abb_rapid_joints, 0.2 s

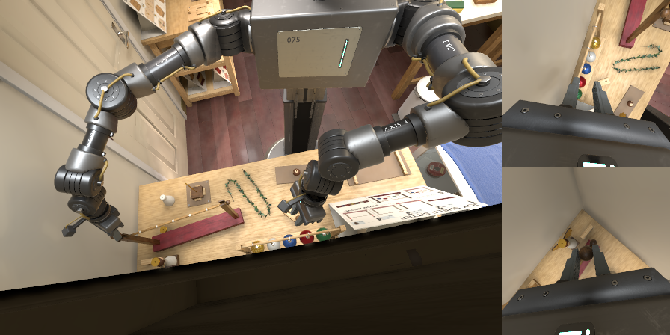R joints 100 51 -122 50 -52 10 -62, 662 -647 337, 39 -15 -91, -38 -92 -1, 24. L joints 110 2 -113 93 -53 2 -66, 568 -36 384, 28 -24 -93, -91 -37 -18, 26. Torso joints 921. Base. Camera 700 -60 1104, -36 -16 -92, -9 99 -14
T_ROB_R: MoveAbsJ [100.4,51.3,-122.0,49.9,-52.0,10.1,-61.9], vmax, fine, tool0;
T_ROB_R: g_MoveTo 24.2;
T_ROB_L: MoveAbsJ [110.3,2.3,-113.3,93.3,-52.7,2.1,-66.4], vmax, fine, tool0;
T_ROB_L: g_MoveTo 25.6;
Set_torso [921.0];
Set_base [0.0,0.0,0.0];

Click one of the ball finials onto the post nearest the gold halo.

T_ROB_R: MoveAbsJ [100.2,51.3,-122.0,49.9,-51.8,10.0,-61.9], vmax, fine, tool0;
T_ROB_R: g_MoveTo 0.3;
